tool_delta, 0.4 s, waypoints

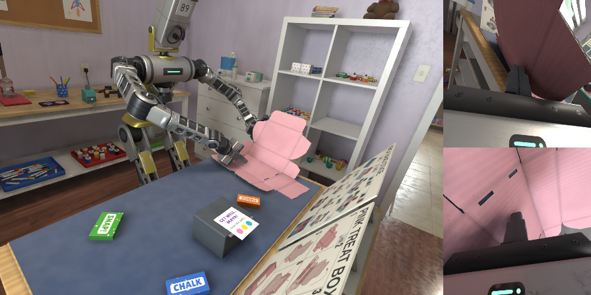R 153 470 932, 73 58 37, 54 -81 21, 0. L 247 414 1059, 16 8 -98, -92 -34 -18, 0. Base. Camera 494, 4 41 91, 99 -11 0

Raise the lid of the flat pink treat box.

R500493505502500501501 L507541523502475501505 B500500500
